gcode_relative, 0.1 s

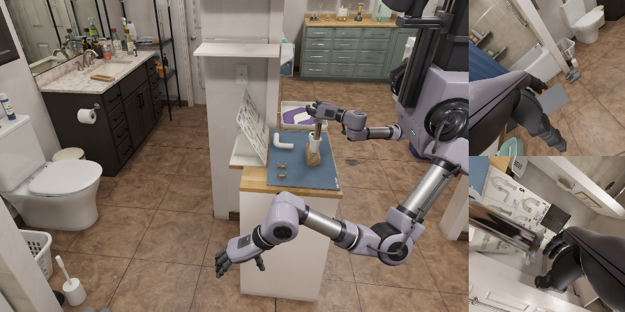R 337 -429 298, 36 -93 -6, 93 35 10, 45, tips 15 17 124, 23 76 126, 5 77 125, -11 40 66, -27 38 60. L 593 425 179, 0 0 -100, -100 0 0, 96, tips 15 12 123, 26 -105 124, 5 -106 125, -16 -106 122, -40 -102 103. Base. Camera 522 996 919, 12 -83 -54, -99 -14 -2

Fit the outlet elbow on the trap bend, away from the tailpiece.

T1 G91 G1 X12.8 Y-5.8 Z-3.7 A3.5 B1.1 C0.7 S44.5
